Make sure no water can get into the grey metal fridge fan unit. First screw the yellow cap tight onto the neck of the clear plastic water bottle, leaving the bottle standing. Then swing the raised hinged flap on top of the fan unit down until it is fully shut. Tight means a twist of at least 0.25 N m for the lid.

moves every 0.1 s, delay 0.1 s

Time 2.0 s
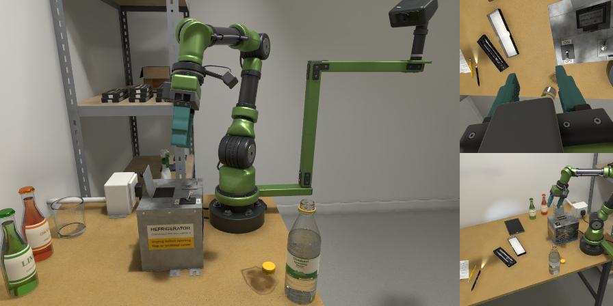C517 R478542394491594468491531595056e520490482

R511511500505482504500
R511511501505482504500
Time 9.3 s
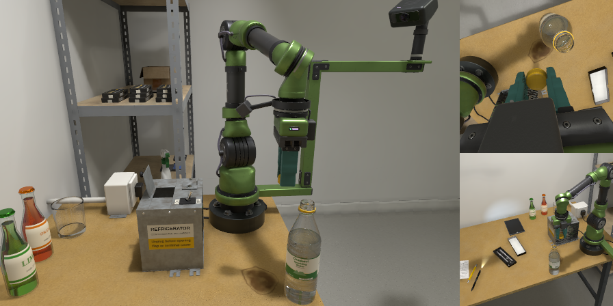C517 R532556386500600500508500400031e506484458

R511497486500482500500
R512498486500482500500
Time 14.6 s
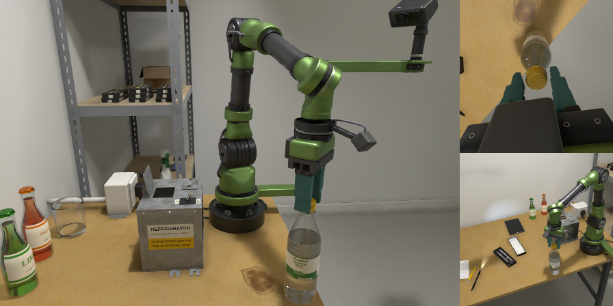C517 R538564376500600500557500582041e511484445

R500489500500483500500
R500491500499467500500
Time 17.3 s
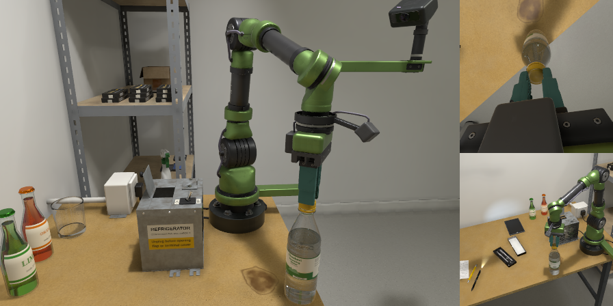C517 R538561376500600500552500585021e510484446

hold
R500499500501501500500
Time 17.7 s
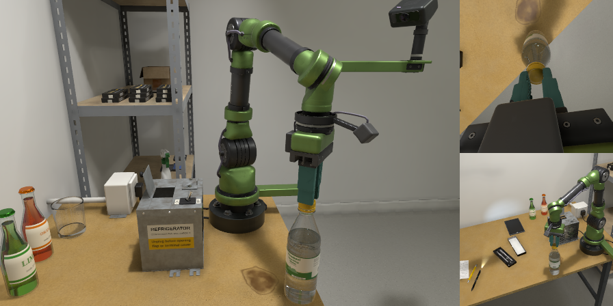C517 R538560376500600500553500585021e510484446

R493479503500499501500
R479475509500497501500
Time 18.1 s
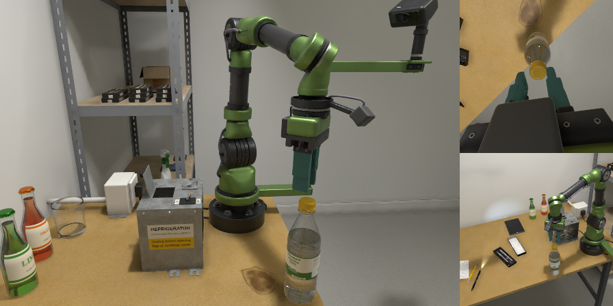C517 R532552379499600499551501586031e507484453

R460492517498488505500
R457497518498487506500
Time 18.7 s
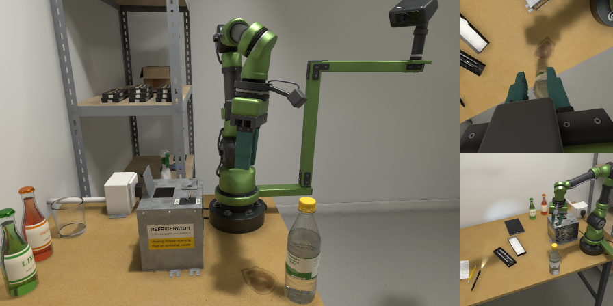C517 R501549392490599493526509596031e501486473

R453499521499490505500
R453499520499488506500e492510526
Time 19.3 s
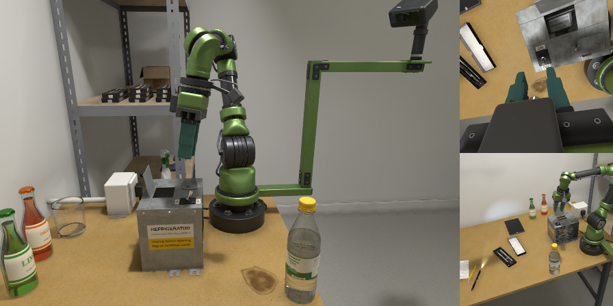C517 R471549405483598486500514599031e497493489

R454504520500495503500
R458504518499496502500e497506509
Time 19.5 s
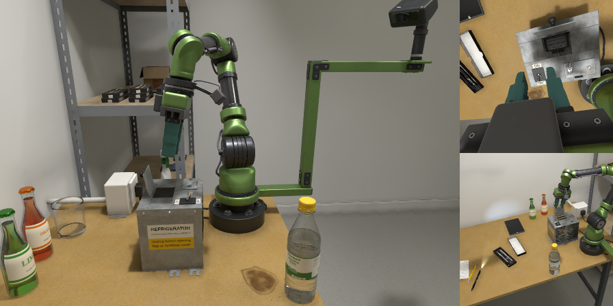C517 R461550410482597486496514599031e497494492

R464505515499496502500e495505507
R473505512500497502500e496503504
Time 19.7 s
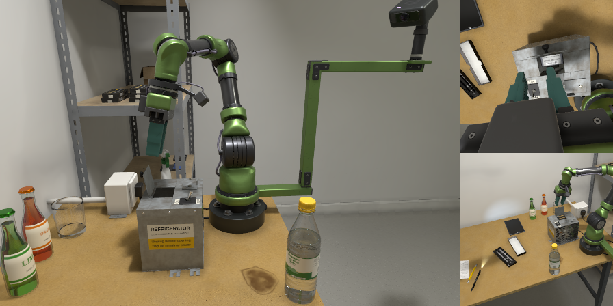C517 R453551413481597484492515599031e496496493

R482503508500498502500
R490501504
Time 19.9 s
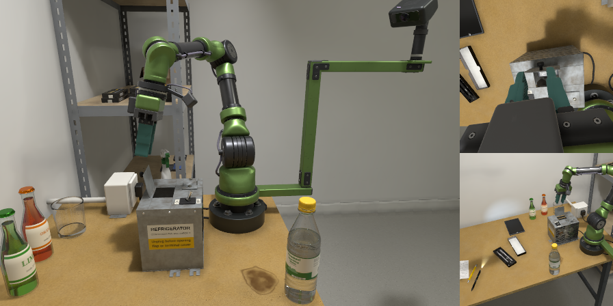C517 R449552415480597484490515598031e496496494

hold
hold
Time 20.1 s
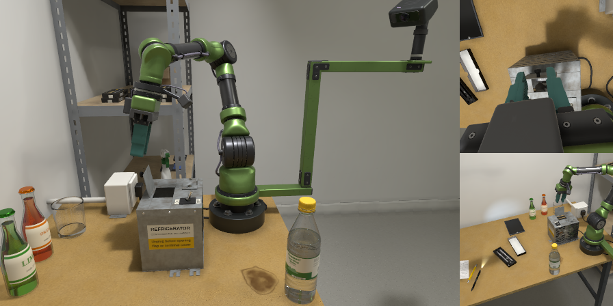C517 R448552416480597484490515598031e496496494

hold
R499511498
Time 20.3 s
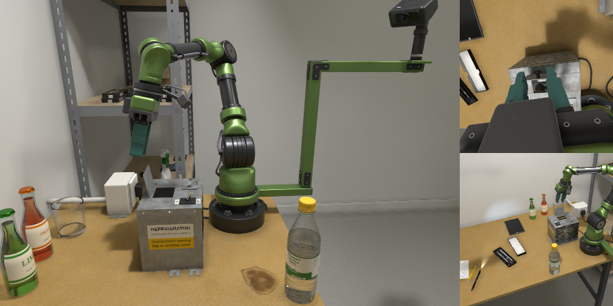C517 R448552416480597484490515598031e496496494

R497522495
R496527494
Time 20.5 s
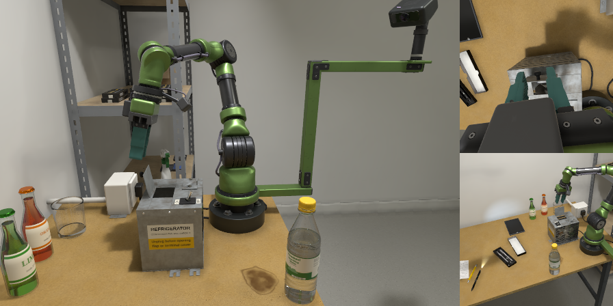C517 R447556415480597484490515598031e495495493

R497525495
R506514498
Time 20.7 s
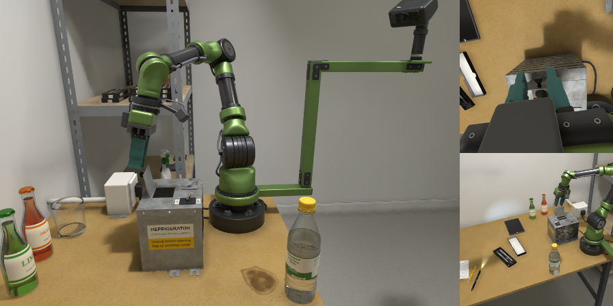C517 R447563413480597484490514598031e494494491

R516503501e501505509
R520499502
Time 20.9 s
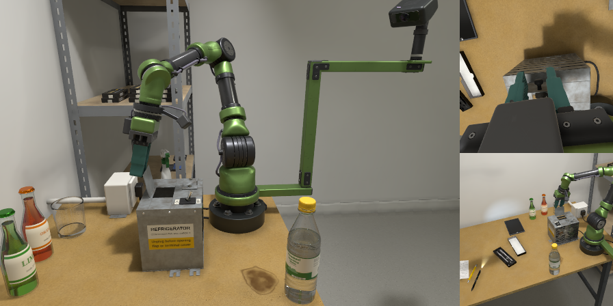C517 R450563414480597484490515598031e494495492

R520501502
R518505502
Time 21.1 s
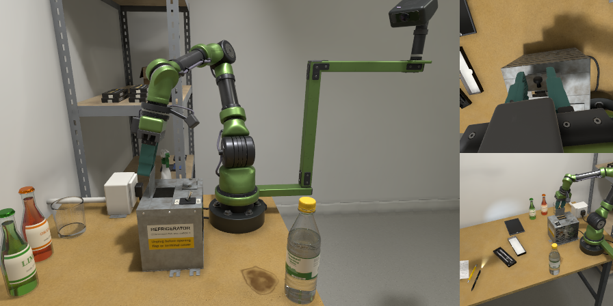C517 R455563414479596484490515598031e495496495

R516507501
R514509501
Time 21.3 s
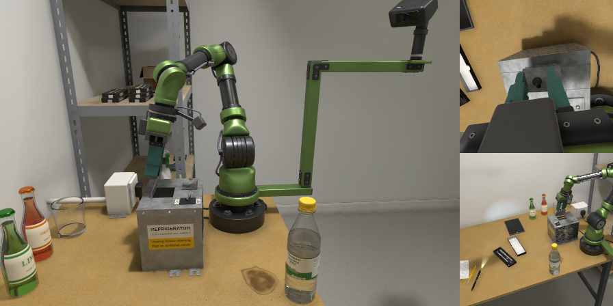C517 R458564414479596484490515598031e496497496

R512511501
R510513501
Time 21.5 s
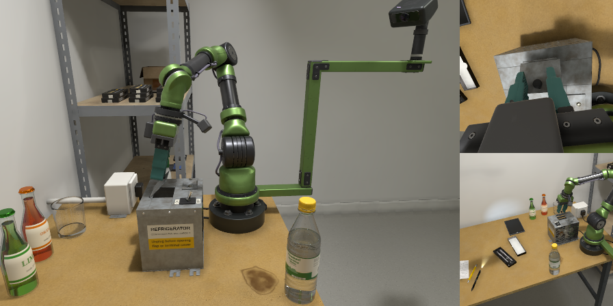C517 R461568414479596484490515598031e496497496

R508514501
R506512501
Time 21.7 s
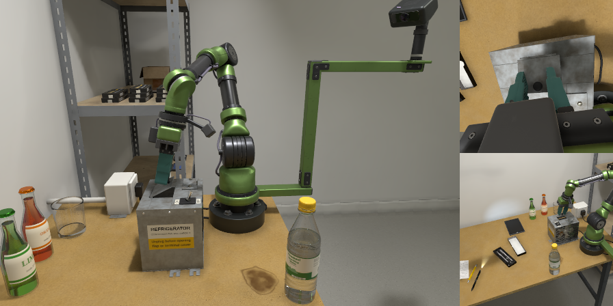C517 R462571415480597484490515598031e497497497

R504508500
R502505500
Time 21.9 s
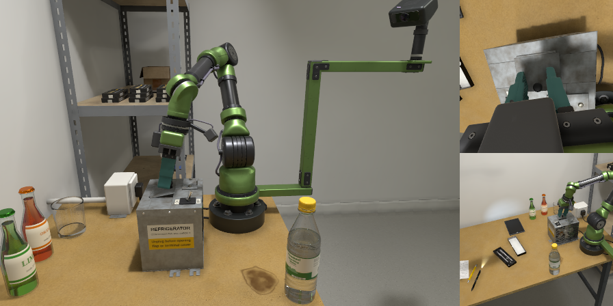C517 R463572415480597484490515598031e497497496

R501504500
hold
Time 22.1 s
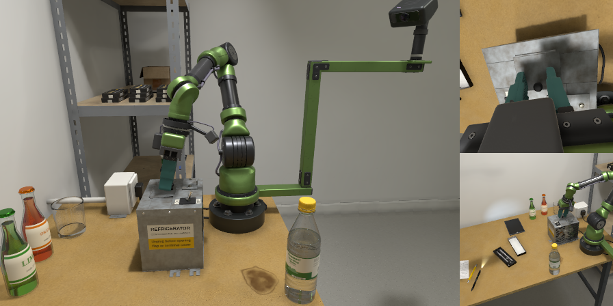C517 R463573415480597484490515598031e497497496

R500501500
R500502500
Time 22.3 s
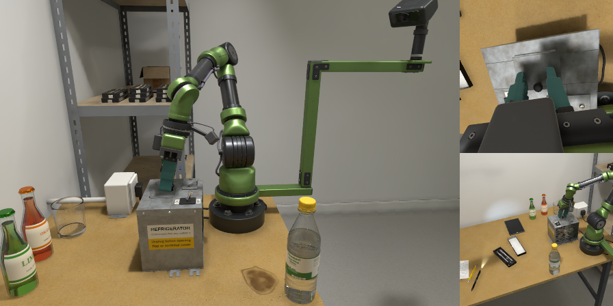C517 R463573415480597484490515598031e497497496

R500502500
R500502500
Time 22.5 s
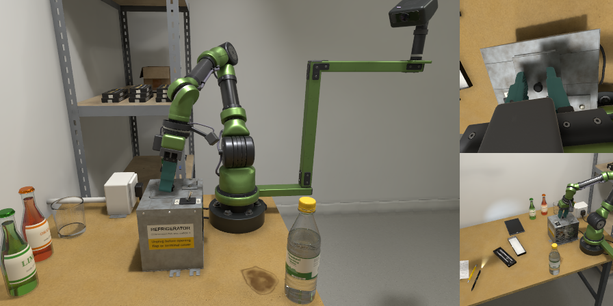C517 R463573415480597484490515598031e497497496

R500502500
R500502500
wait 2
R502493501500500500510e498504506
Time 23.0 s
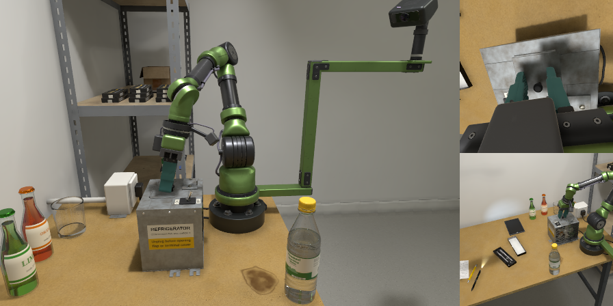C517 R463573415480597484490514598031e497497496

R504482503500500500540
R504470503500500500540
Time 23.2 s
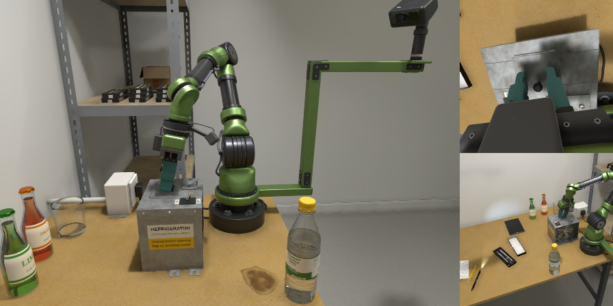C517 R464571415480597484490514599031e496498498

R504463504500500500540
R503462503500500500540
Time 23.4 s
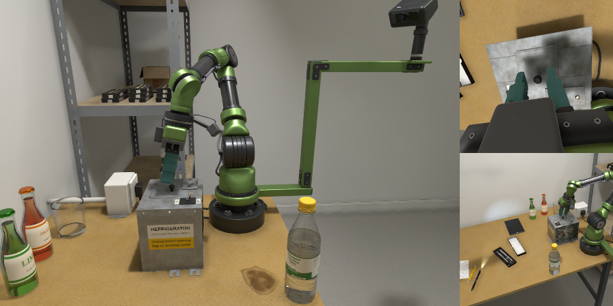C517 R465562416480597484490514598049e498500500

R502465502500500500531e501502503
R502471501
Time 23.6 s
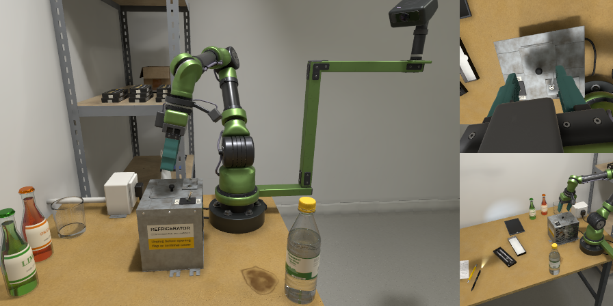C517 R465554417480597484490514598071e499500501

R501478500
R500488500
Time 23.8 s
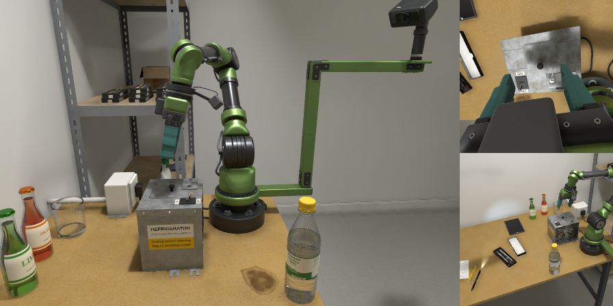C517 R466549417480597484490514598080e499500501

hold
hold
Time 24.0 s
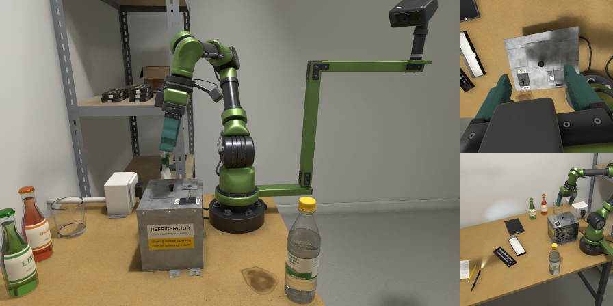C517 R466548417480597484490514598080e499500500

hold
hold
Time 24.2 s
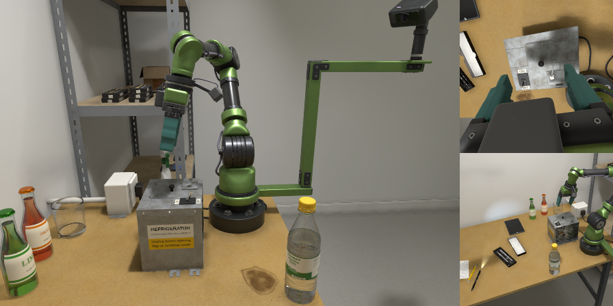C517 R466548417480597484490514598080e499500500

hold
hold
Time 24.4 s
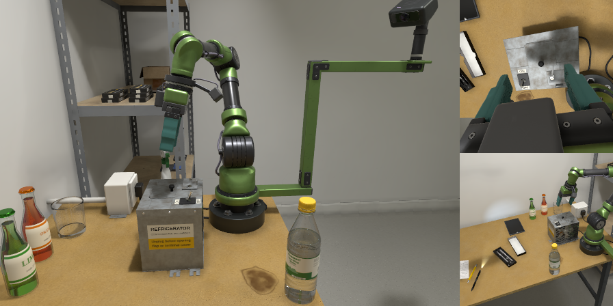C517 R466548417480597484490514598080e499500500

hold
hold
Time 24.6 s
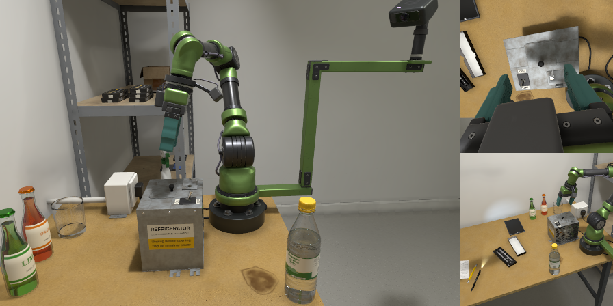C517 R466548417480597484490514598080e499500500

hold
hold
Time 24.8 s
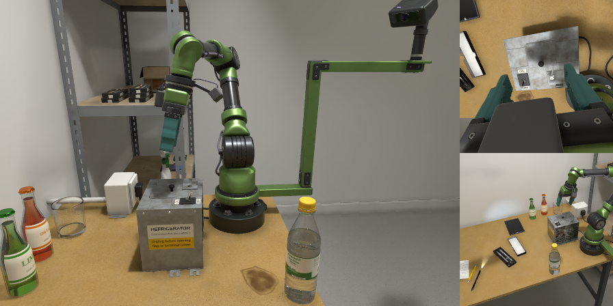C517 R466548417480597484490514598080e499500500

done
